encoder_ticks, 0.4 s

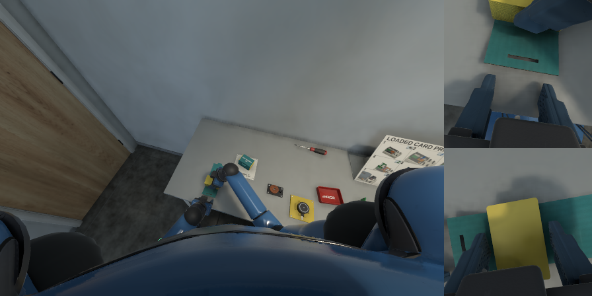R joints -26 -4 97 17 -75 -44, 414 15 42, 16 39 -91, 93 -38 0, 67. L joints -42 -28 111 -12 -55 24, 311 58 22, 46 -19 -87, -38 -92 0, 50. Torso joints 765. Base. Camera 99 -7 877, 54 -5 -84, -10 -100 0
1755,2001,3153,2241,1200,1549,67,1568,1728,3311,1911,1423,2324,50,765,0,0,2048

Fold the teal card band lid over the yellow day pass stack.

1755,2001,3175,2239,1181,1558,67,1569,1728,3311,1911,1423,2323,50,765,0,0,2048
